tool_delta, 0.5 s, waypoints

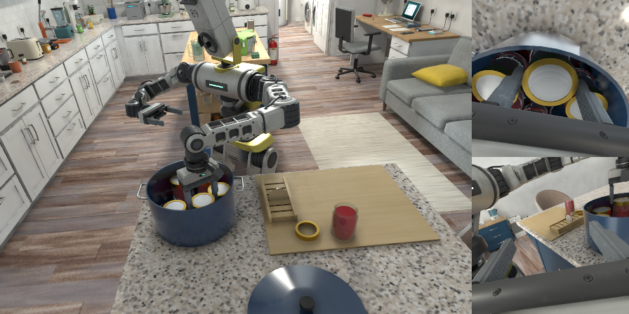R -296 534 1189, 86 0 -51, -51 0 -86, 104. L -139 616 758, 0 100 0, -84 0 -54, 72. Base. Camera 1664, -3 53 85, 100 7 0

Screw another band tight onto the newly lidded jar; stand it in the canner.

R500500500500500500500 L499499522500500501511 B500500500
